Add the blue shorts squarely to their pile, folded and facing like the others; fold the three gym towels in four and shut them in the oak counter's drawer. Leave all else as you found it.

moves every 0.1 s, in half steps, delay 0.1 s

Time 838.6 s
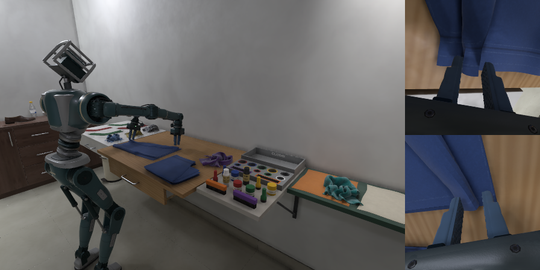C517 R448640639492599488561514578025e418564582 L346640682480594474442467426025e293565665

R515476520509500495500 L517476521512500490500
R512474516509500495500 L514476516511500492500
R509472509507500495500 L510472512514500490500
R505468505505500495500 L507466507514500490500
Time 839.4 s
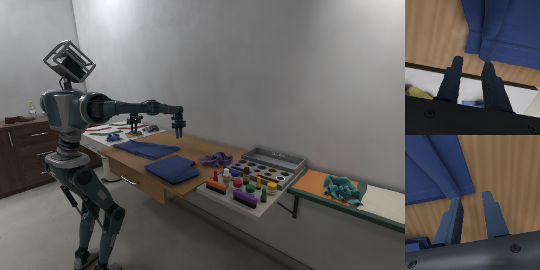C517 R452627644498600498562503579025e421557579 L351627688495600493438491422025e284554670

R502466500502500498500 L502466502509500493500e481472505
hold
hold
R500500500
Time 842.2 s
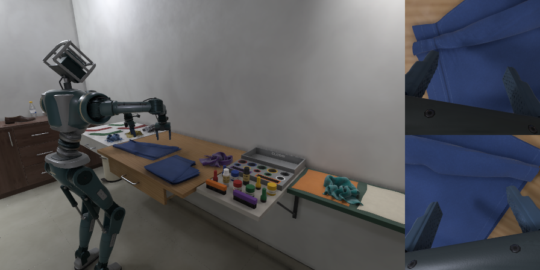C517 R425627633500599510600500503081e431552555 L357627666514599509551500414081e279549672

R485520494504520501500 L504522486505476497500e517500494
R485524494504520499504 L504524486505476497504e517502494
R487528494504520499500 L506526487505476497500
R488530496502520500505 L504528488505476497505
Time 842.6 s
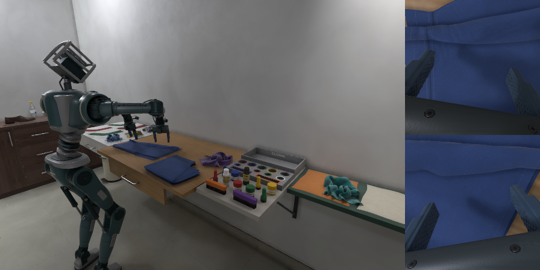C517 R421632631502599513599500485091e431554554 L359632662515598515569500427090e283550671

R488532496502518500500 L504532488503476496500
R488534496504518499505e497508504 L506534489503478496505
R489536494504520499500e497510504 L505536491505478497500
R490534497504518501500e497514508 L504534488505478497500
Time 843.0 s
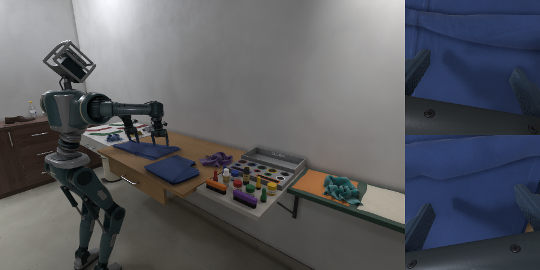C517 R418639630505599515596500471101e431556554 L360639660514597519581500441100e287553669

R494524497502512500500e500510502 L501524492502484498500
hold
hold
hold
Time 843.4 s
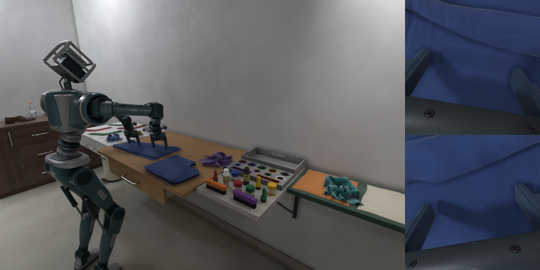C517 R417644629506598516593500462101e431558555 L360644658513596523587500451100e289557668

hold
R502504502 L501504504
R503508507 L503506507
R503508507 L503508505
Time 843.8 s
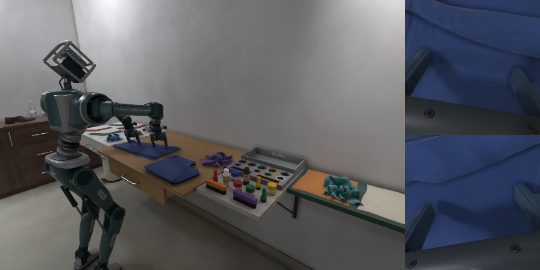C517 R417644630506598516593500462101e431558555 L360644659513596523587500450100e289557668

R505508507 L505508505
R505506509 L505506507500502502500
R505506509 L505504509
R505504509 L505504509
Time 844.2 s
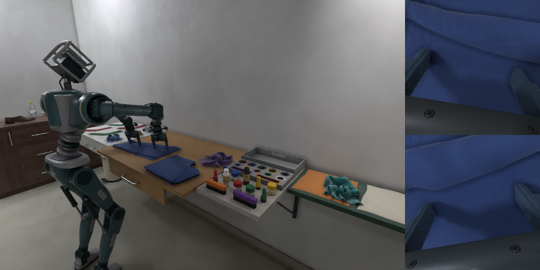C517 R418646631506598516593500462101e430559557 L361645660513597523586501450100e290558668

R505504509 L507502507
R504502511 L507500507500500498500
R504500511 L507500509
R505500509 L504500511502500498500
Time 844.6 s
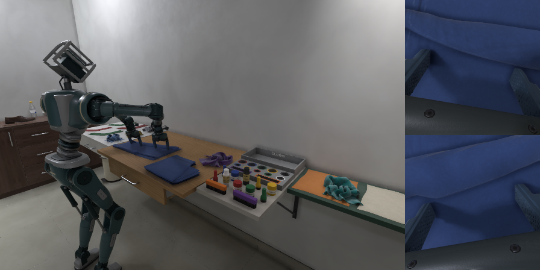C517 R419646633506598516593500462101e430560559 L363646661513597522586500450100e291559667

R507500509 L505500509
R507500509 L507500509
R504500511 L507500509
R504500511 L505500509502500500500
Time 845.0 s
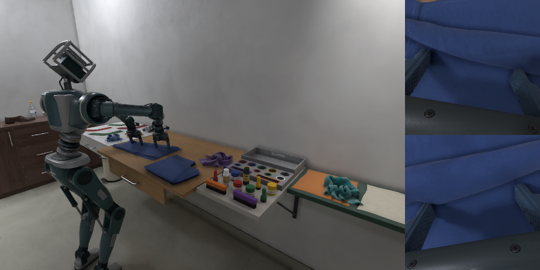C517 R421646636506598516593500462101e429560560 L364646664514596523586500450100e291559667

R504500511 L505500509
R507500509 L505500509
R507498509 L505500509500500498500
R504498511 L507500509
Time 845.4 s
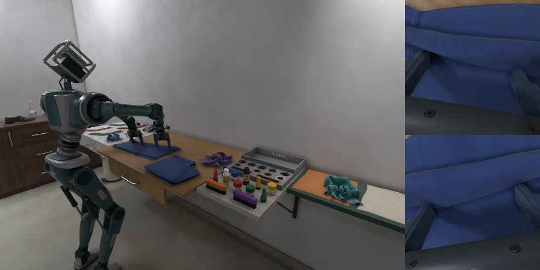C517 R422647638506599516593500462101e429560562 L365646665514596524586501449100e292559667

R504500511 L507500509
R506500511 L505500507502500500500
R506500511 L505500509
R506500511 L505500509502500498500
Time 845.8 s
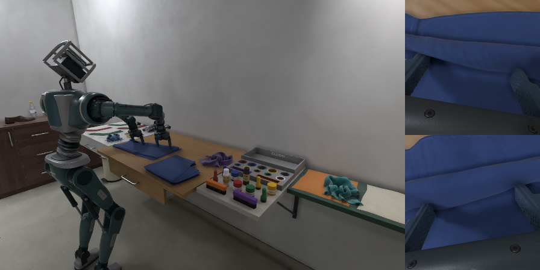C517 R423646640506598516593500462101e428561564 L366646667514596525586500449100e292560666

R505500509 L505500509
R505500509 L505500509
R505500509 L507500509
R504500511 L507500509
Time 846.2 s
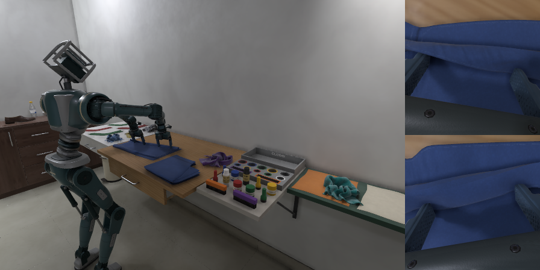C517 R424646642506598516593500462101e427561565 L367646669515596526586500449100e292560666

R506500511 L505500509
R506500511 L505500509502500498500
R507500509 L505500509
R504500511 L505500509
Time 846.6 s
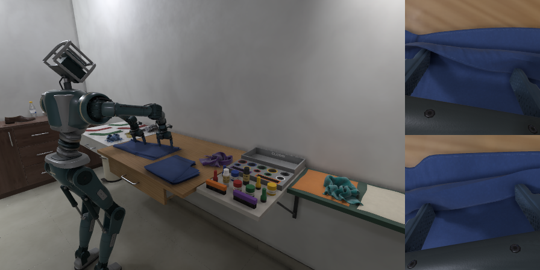C517 R425646644506599516593500462101e427562567 L369646671516595526586500450100e293560666

R504500511 L505500509
R504500511 L505500509
R505500509 L505500509502500500500
R507500509 L505500509
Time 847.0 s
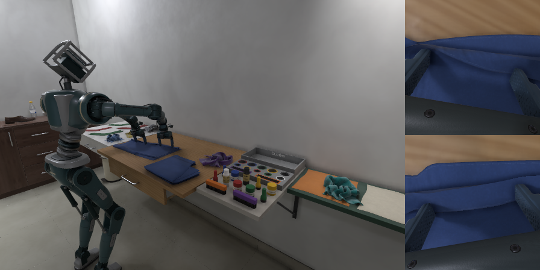C517 R426646647506599516593500462101e426562569 L370646673516595527586500450100e293561666

R506500511 L505500509
R504500511 L505500509
R504500511 L505500509502500498500
R507500509 L507500509
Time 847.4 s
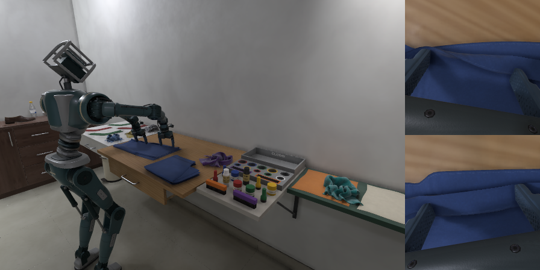C517 R428646649506599516593500462101e425563571 L371646675515595527586500450100e294561665

R507500509 L507500509
R504500511 L505500509
R504500511 L505500509
R504500511 L505500509
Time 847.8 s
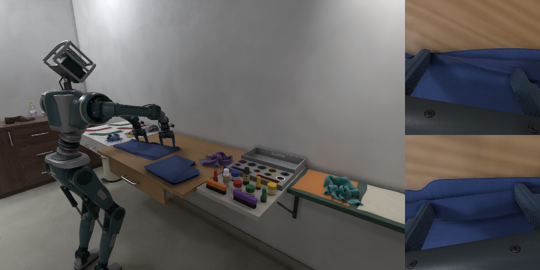C517 R429646651506599516593500462101e424563573 L372646677516595528586500450100e295561665

R506500511 L505500509
R506500511 L505500507502500498500
R506500511 L505500509
R505500509 L505500509
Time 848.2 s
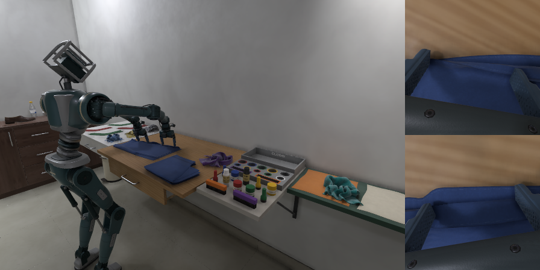C517 R430646653506599516593500462101e423564575 L373646678517594529586500450100e295562664

R505500509 L505500509
R504500511 L505502509
R506500511 L505500509502500500500
R507500509 L505500509
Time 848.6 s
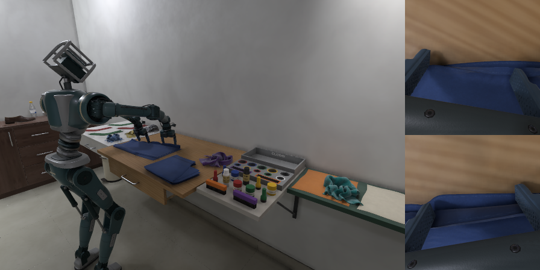C517 R431646656506598516593500463101e421564577 L374646680517594529586500450100e296562664

R505500509 L505500509502500498500
R504500511 L507500509
R504500511 L504500511
R506498511 L505500509
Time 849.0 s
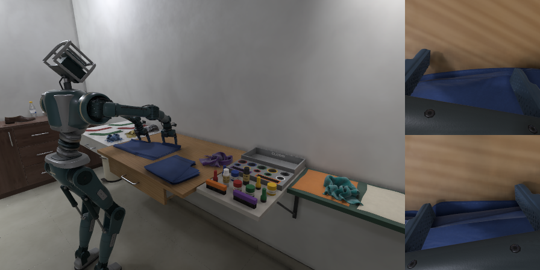C517 R432646658506599516593500462101e420565579 L375646682517594530586500450100e297563663

R506498511 L507500509
R506500511 L507498509502500498500
R507500509 L505500509
R505500509 L504500511
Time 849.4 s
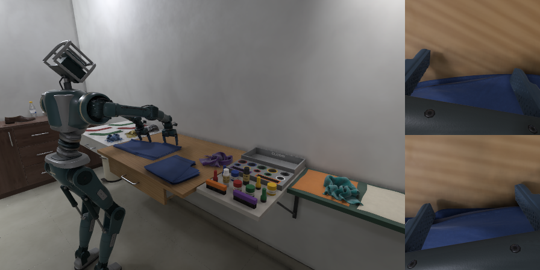C517 R434646660506599516593500462101e418566582 L376646684518593531586500450100e298563663

R504498511 L505500509502500500500
R504500511 L505498509
R506500511 L505500509502500498500
R505498509 L507498509
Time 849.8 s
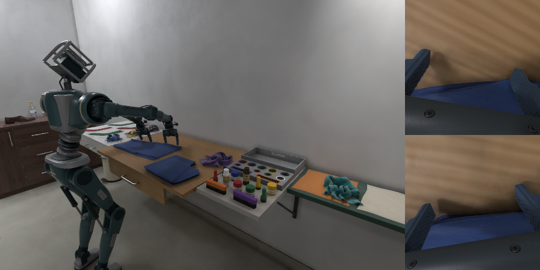C517 R435646662506599516593500462101e416567584 L377645686518593532586501450100e298564662

R505494507 L505496507
R505492507 L505494507
R505492507 L505492507
R503490507 L503492507
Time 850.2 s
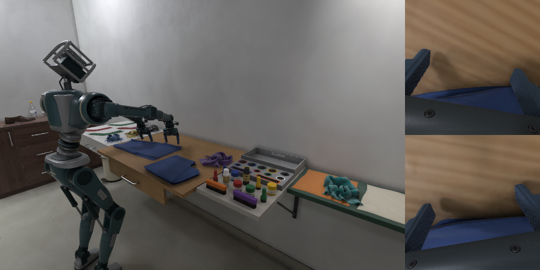C517 R436645664506598516593500462101e415567586 L379645688519593532586500450100e299564662

R503490505 L501490504
R503490505 L501490504
R501490504 L501490504
R501488504 L503488505
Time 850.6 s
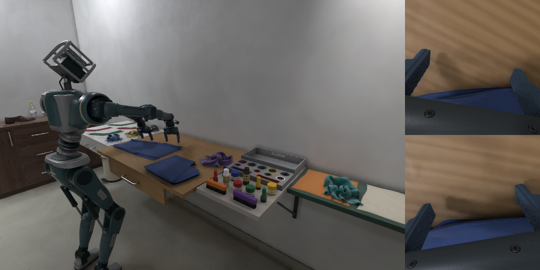C517 R437643665506598516593500462101e414566587 L379643689519593532586500450100e299563662

R502488502 L503488505
R502490502 L502490502
R502490502 L502490502
R502488502 L502490502
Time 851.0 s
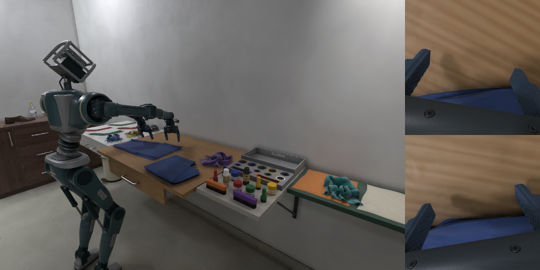C517 R437640665506599516593500462101e414565587 L379640690519593532586500450100e299562662

R502488502 L502490502
R502488502 L502490502
R502490502 L500490502
R500492502 L500490502
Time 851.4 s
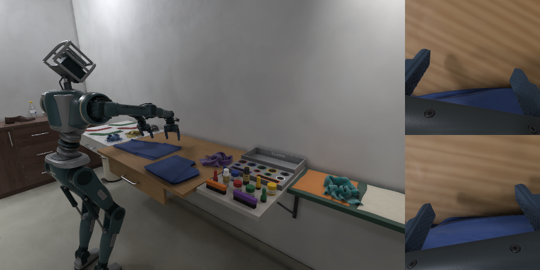C517 R437638666506598516593500462101e414564588 L380638690519593532586500450100e299561662

hold
R500498500
hold
hold
R488492496498504502497 L493484493495502503497
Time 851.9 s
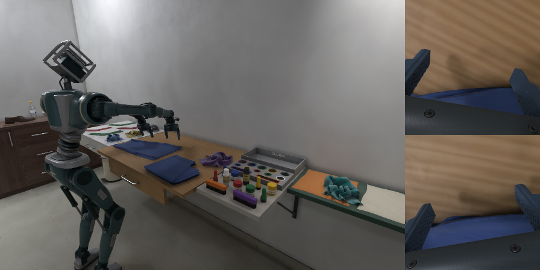C517 R437637666506598516593500462101e414563588 L380637690519593532586500450100e299560662

R475484490496510501494 L486468484493504505500
R470480487494514501500 L483458481491506505494
R470482487493514503497 L483460481489506506494
R469484489493512505500 L484462484489504506500
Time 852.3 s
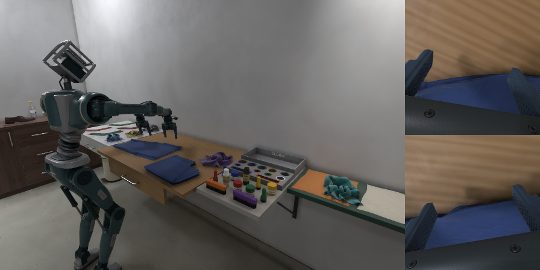C517 R432633664506599512590500456092e416561586 L377630687517595527585500447091e296556664

R469482489493512503497 L485462482491504507497
R469480489495512503500 L483462481491504507500e487470508
R469482489495512503497 L483460481491506507497
R469482489493512503500 L483460481491506507500
